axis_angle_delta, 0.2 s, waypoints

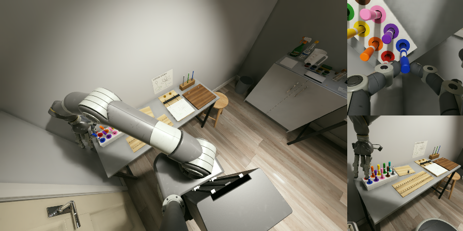R 532 525 933, -5 2 -100, -90 43 5, 12, tips 0 -19 175, 30 95 177, 0 17 177, -30 95 176. Base. Camera 3 130 1702, 48 -21 -85, -40 -92 0

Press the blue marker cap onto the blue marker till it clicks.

position: 0.0 0.0 0.0; gripper: 0.0; thumb: 0.0 1.0 -0.3; index: 0.0 0.0 0.0; middle: 0.0 -1.6 -0.6; ring: 0.0 0.0 0.0
base: 0.0 0.0 0.0
